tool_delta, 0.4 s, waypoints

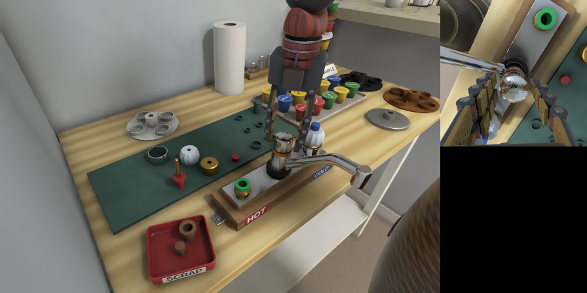R 134 319 437, 0 100 0, -93 0 38, 49. Camera 471, -1 62 78, 100 2 0

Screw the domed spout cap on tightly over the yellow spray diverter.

R500500501500500500484
